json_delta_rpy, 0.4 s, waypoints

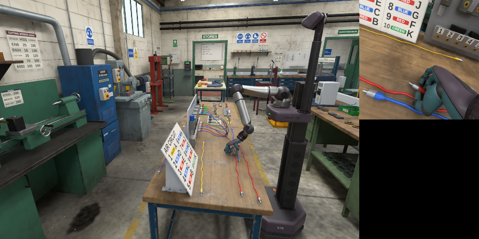R 449 302 -3, 3 34 -94, 100 -9 0, 9, tips 18 29 106, 18 65 107, 6 43 75, -10 40 66, -21 39 60. Base. Camera 596 1656 709, 17 -94 -31, -99 -17 -2

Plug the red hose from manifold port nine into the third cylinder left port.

{"arm": {"position": {"x": 0.1, "y": -0.3, "z": -3.7}, "rotation": {"roll": -0.1, "pitch": -0.1, "yaw": 0.0}, "grip": 0.06, "thumb": {"thumb_x": -0.6, "thumb_y": 4.2, "thumb_z": 0.6}, "index": {"index_x": 0.0, "index_y": -5.0, "index_z": 0.0}, "middle": {"middle_x": 0.0, "middle_y": 0.0, "middle_z": 0.1}, "ring": {"ring_x": 0.0, "ring_y": 0.0, "ring_z": 0.2}, "little": {"little_x": 0.3, "little_y": 0.0, "little_z": 0.1}}, "base": {"forward": -0.1, "left": 0.1, "turn_left": 0.0}}
